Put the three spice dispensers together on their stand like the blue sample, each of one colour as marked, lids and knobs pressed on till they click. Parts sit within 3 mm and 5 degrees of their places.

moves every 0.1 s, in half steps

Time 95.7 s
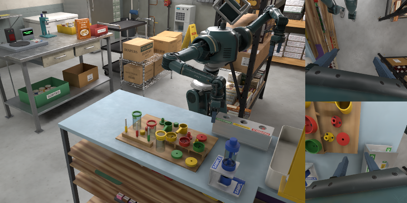C529 R585688540500600500522500598050e528619583 L712633671500600500574500567110e724575745

R412502497500434502500
R412500495500434502500
R412502497500434500500e467476544
R412502497500436500500e471478544
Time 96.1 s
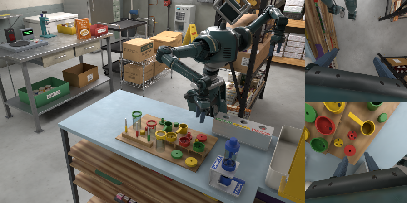C529 R566688540500600499474501596050e520613593 L712633671500600500574500567110e724574745

R414502495500436500500
R412502495500434500500
R412504495500434500500
R416508497500436500500
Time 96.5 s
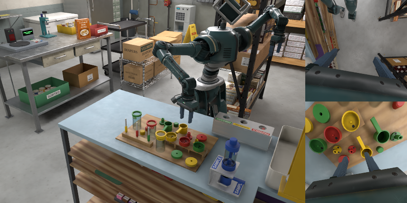C529 R547688539500600499432501574050e515608601 L712633671500600500574500567110e724574745

R434524498500450500500
R454536497500466500500
R478526497500482500500
hold
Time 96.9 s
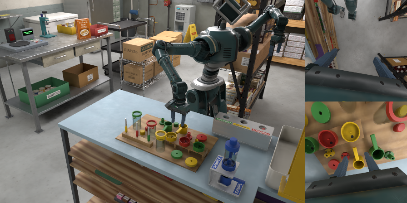C529 R538694538501600499418501557050e515607602 L712633671500600500574500567110e724575745

R500500502498498500500
hold
hold
R504514498500500500495
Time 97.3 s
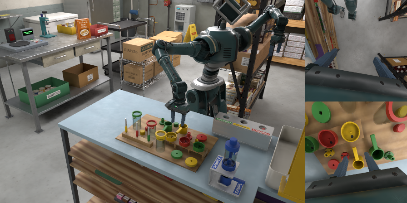C529 R538694538501600498418502557050e514607602 L712633671500600500574500567110e724574745

R506528498
R504536498502500502495
R502538500
R502544500500498500495
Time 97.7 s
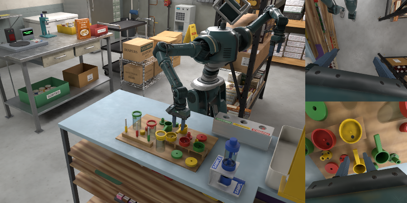C529 R539702538500600499417500556037e516609599 L712633671500600500574500567110e724574745

R500548500
R502536500500500500495
R500518500
R500506500500500500495
